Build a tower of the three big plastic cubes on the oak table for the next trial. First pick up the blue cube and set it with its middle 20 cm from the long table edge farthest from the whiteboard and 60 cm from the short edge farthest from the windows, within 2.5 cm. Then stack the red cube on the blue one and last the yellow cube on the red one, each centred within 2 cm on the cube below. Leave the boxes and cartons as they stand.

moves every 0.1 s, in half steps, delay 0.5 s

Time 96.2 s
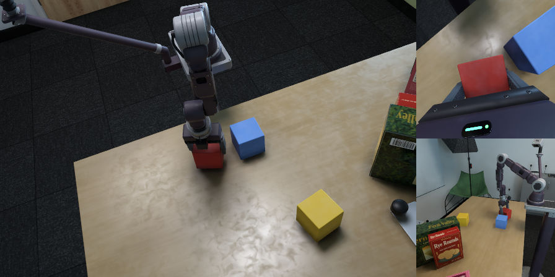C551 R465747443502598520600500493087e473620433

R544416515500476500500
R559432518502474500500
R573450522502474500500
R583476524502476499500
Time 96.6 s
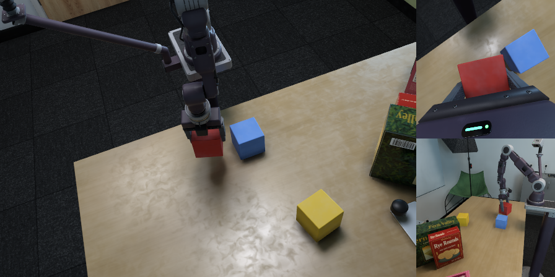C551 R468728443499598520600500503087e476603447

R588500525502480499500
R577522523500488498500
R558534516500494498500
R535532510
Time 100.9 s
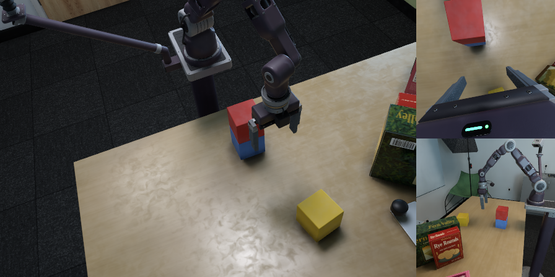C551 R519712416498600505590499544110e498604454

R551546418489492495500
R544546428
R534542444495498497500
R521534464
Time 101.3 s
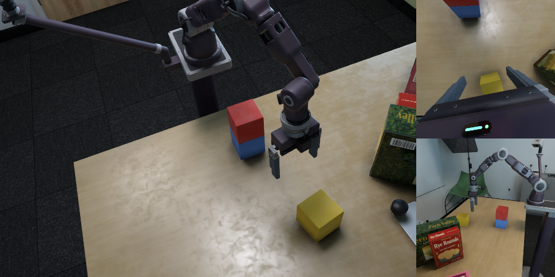C551 R531719397503600496586500550110e504618445

R511526480
R506516491
hold
hold
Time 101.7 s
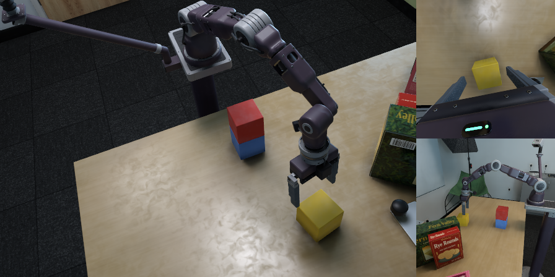C551 R540728382505600492585500553110e509636437

hold
R502522499
R503548495
R506570493
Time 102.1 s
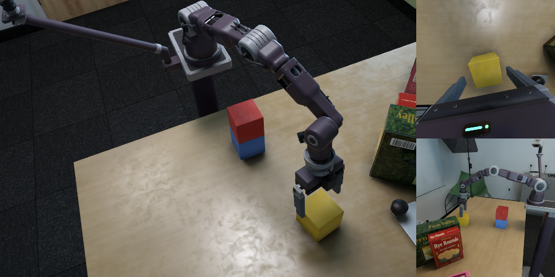C551 R541732380505599491584500554110e510641436

R506578493
R503564495
R503540497
R503518497
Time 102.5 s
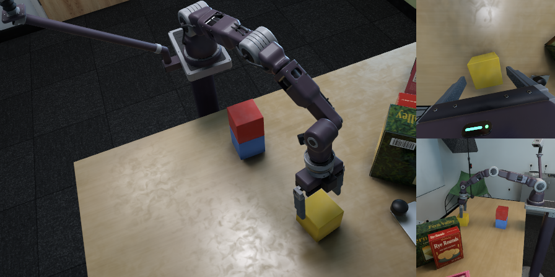C551 R542737379505599491584500554110e510645435

R500508498
hold
hold
R500498500500500500460
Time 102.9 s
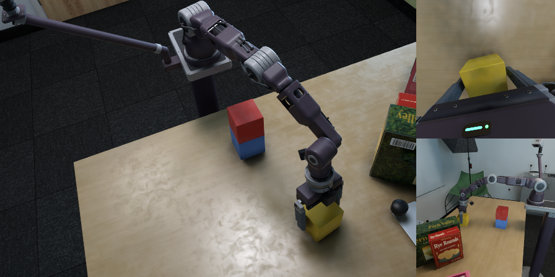C551 R543750378505599491584500554110e512657434

R500498500500500500460
R500500500500500500460
hold
R500500500500500500460
R500500500500500500490
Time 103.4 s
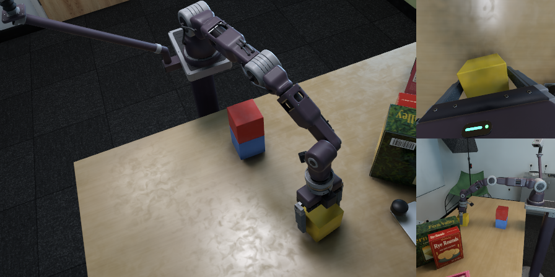C551 R543751378505599491584500554110e512658434

R500496500500500500490
R500484502500500500490
R496466507
R486442525
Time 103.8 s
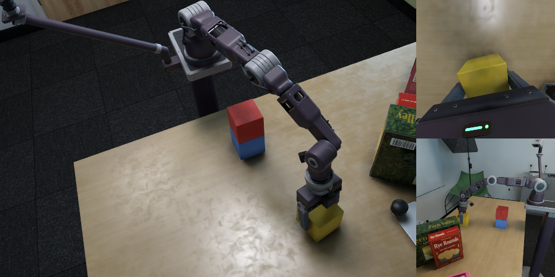C551 R543751378505599491584500554087e512657434

R472424547500502500500
R460418562502506500500
R456422572504508501500
R455426576503508503500
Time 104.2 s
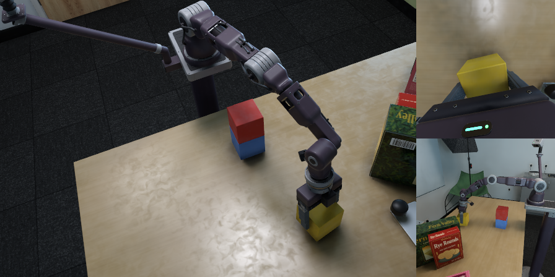C551 R542747379506599491584500554087e512653434

R453428575501510502500
R453430577502510500500
R452432579504510501500
R450436580503510503500
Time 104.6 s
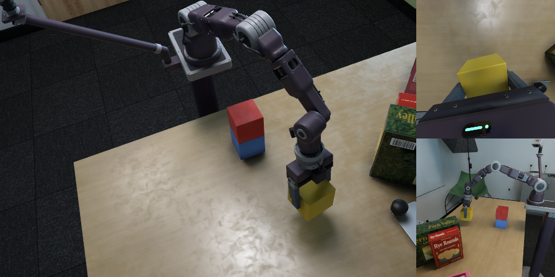C551 R535731391506599490586500551087e508626441

R451438583501510502500
R452440581501508502500
R449442584504508501500
R449446584504510501500
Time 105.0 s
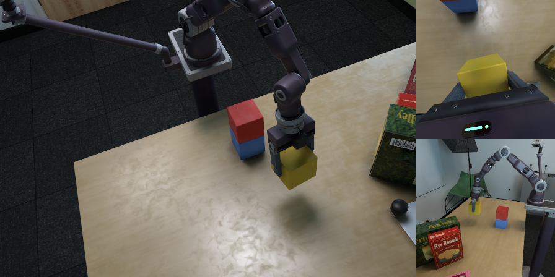C551 R525716407506599490590500544087e502606454

R448450586502510500500
R446456588501508502500
R446468588501506502500
R455492578
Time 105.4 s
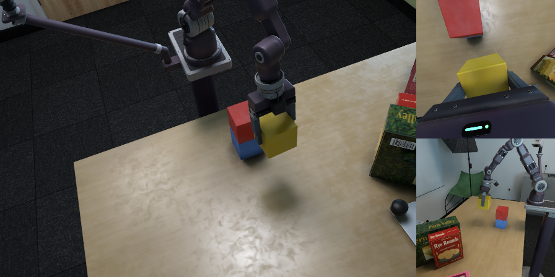C551 R514703424505599489592500538087e494591471

R463512561
R477522538
R492522517
R499514506502500500500
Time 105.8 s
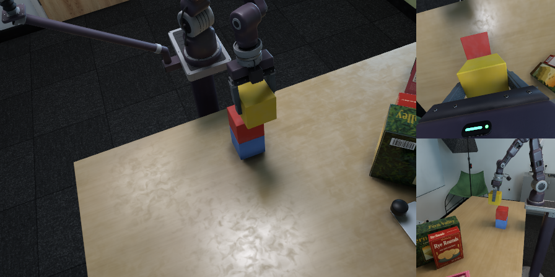C551 R503693443504599489595500533087e482582489

R500504502
hold
hold
R500516500
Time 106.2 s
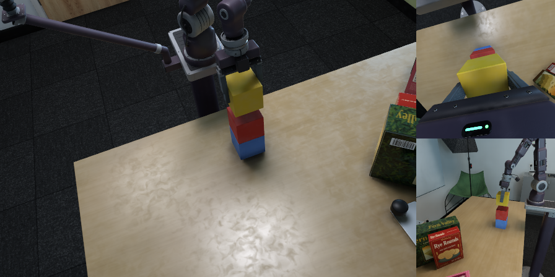C551 R498697451503599489595500532087e479581493

R500530500
R500534500
R500530500e542514479
R498522500e538512487
R499514498
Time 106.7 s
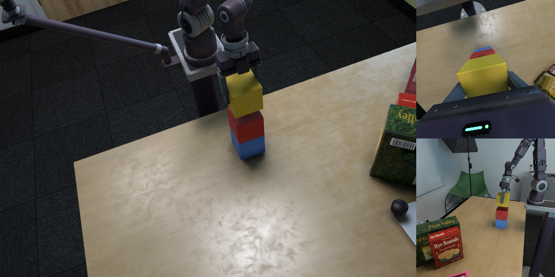C551 R497698452503599490595500532087e481582491

hold
hold
hold
hold
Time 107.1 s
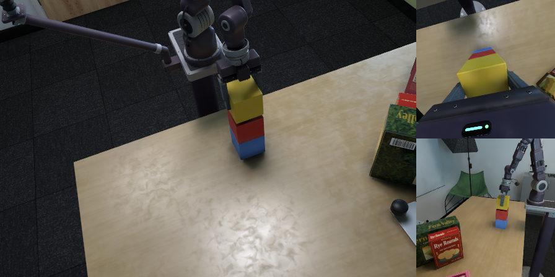C551 R497705452503599490595500532087e488584487

R500500502500502500523
hold
R500500500500500500500
hold
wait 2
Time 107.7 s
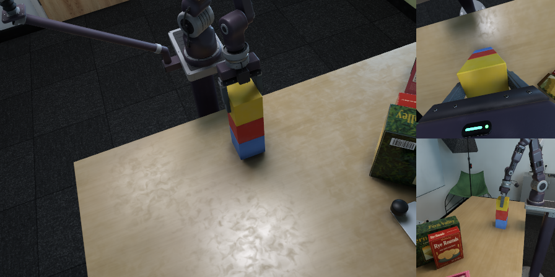C551 R497707451503599490595500532087e490585486

R500490500
R500472500
R502444500
R502416500
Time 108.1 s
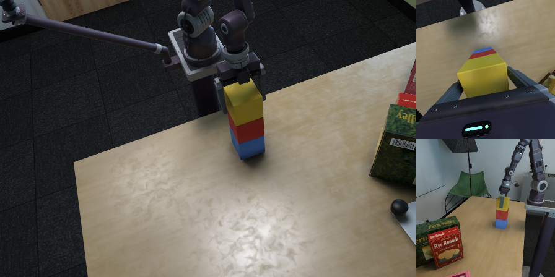C551 R497707451503599490595500532110e490585486

R500400500
R498396500
R498414500
R500442500
R502468500
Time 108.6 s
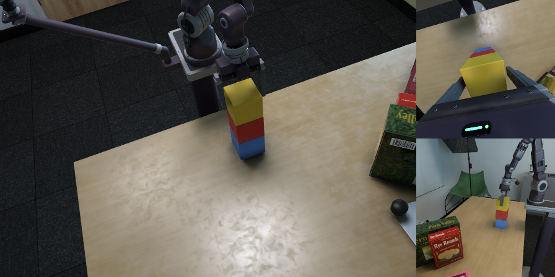C551 R497698452503599490595500532110e479581495

hold
hold
R500500500
hold
